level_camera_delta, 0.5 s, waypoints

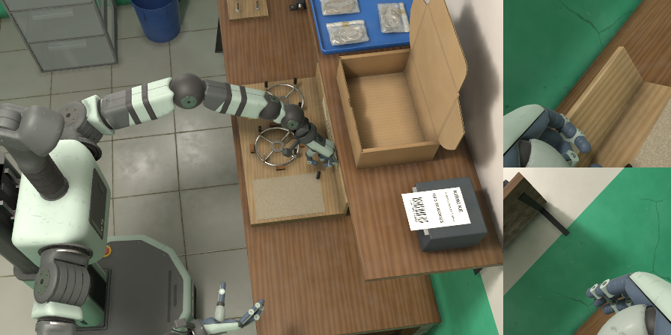R -65 1387 383, 42 -10 90, 91 11 -41, 81, tips 13 -10 103, 18 89 104, 3 90 105, -11 90 102. L 153 1547 808, -4 98 -17, -98 -1 17, 7, tips 15 -26 90, 15 -54 91, 6 -36 63, -8 -34 55. Base. Camera 1634, -3 89 46, 100 3 0

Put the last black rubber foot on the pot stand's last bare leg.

R500500500500500500500 L501562499500498500499t500500500i500501500m500500500r500500501 B500500500
